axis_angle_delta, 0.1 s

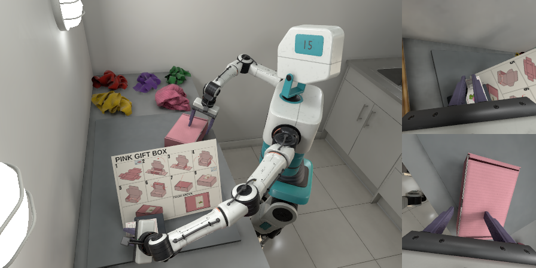R 485 -12 967, 22 0 -98, 98 0 22, 92. L 498 688 975, 70 -32 -64, 26 -72 65, 18. Base. Camera 95 1169 1932, 24 -74 -63, -94 -35 6

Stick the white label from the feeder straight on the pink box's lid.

right position: 0.0 0.0 -0.4; rotation: 0.06 0.91 0.41 0.9
left position: 0.1 0.0 -0.1; rotation: -0.15 0.76 0.63 0.1; gripper: 0.3
base: 0.0 0.0 0.0
